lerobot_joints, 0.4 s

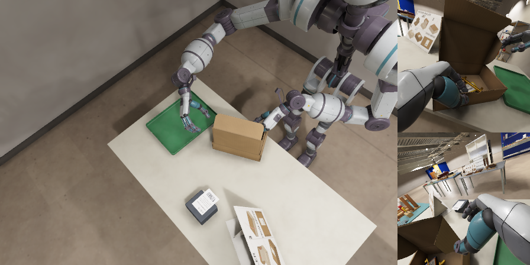R joints 40 56 -30 92 110 -52 5, 676 -277 996, -20 77 -60, 97 26 0, 70, tips 21 12 153, 30 102 154, 6 103 155. L joints 4 13 -49 126 -31 -64 96, 434 -130 857, 34 -62 -71, -88 -47 -1, 4, tips 22 -48 153, 30 -73 155, 6 -74 154. Torso joints 539. Base. Camera 1093 352 2291, -25 -41 -88, -74 67 -10
{"right_j1.pos": 40.0, "right_j2.pos": 55.9, "right_j3.pos": -29.7, "right_j4.pos": 92.3, "right_j5.pos": 109.8, "right_j6.pos": -51.9, "right_j7.pos": 5.0, "right_grip.pos": 59, "right_thumb_x.pos": 21.4, "right_thumb_y.pos": 11.8, "right_thumb_z.pos": 153.4, "right_index_x.pos": 29.9, "right_index_y.pos": 102.2, "right_index_z.pos": 154.4, "right_middle_x.pos": 6.1, "right_middle_y.pos": 103.2, "right_middle_z.pos": 154.9, "left_j1.pos": 4.3, "left_j2.pos": 13.3, "left_j3.pos": -48.5, "left_j4.pos": 125.8, "left_j5.pos": -30.8, "left_j6.pos": -63.6, "left_j7.pos": 96.4, "left_grip.pos": 4, "left_thumb_x.pos": 22.0, "left_thumb_y.pos": -48.4, "left_thumb_z.pos": 153.3, "left_index_x.pos": 29.7, "left_index_y.pos": -73.0, "left_index_z.pos": 154.7, "left_middle_x.pos": 5.9, "left_middle_y.pos": -73.7, "left_middle_z.pos": 154.4, "t1.pos": 539.2, "forward.pos": 0.0, "left.pos": 0.0, "turn_left.pos": 0.0}

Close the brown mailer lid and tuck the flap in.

{"right_j1.pos": 41.0, "right_j2.pos": 58.8, "right_j3.pos": -30.7, "right_j4.pos": 96.4, "right_j5.pos": 105.4, "right_j6.pos": -48.8, "right_j7.pos": 13.0, "right_grip.pos": 44, "right_thumb_x.pos": 21.4, "right_thumb_y.pos": 19.5, "right_thumb_z.pos": 153.4, "right_index_x.pos": 29.9, "right_index_y.pos": 93.8, "right_index_z.pos": 154.4, "right_middle_x.pos": 6.1, "right_middle_y.pos": 95.4, "right_middle_z.pos": 154.0, "left_j1.pos": 7.4, "left_j2.pos": 22.6, "left_j3.pos": -46.2, "left_j4.pos": 128.5, "left_j5.pos": -18.6, "left_j6.pos": -59.3, "left_j7.pos": 93.7, "left_grip.pos": 0, "left_thumb_x.pos": 21.4, "left_thumb_y.pos": -53.1, "left_thumb_z.pos": 151.7, "left_index_x.pos": 29.8, "left_index_y.pos": -69.2, "left_index_z.pos": 153.9, "left_middle_x.pos": 5.9, "left_middle_y.pos": -72.1, "left_middle_z.pos": 153.5, "t1.pos": 539.4, "forward.pos": 0.1, "left.pos": 0.1, "turn_left.pos": 0.0}
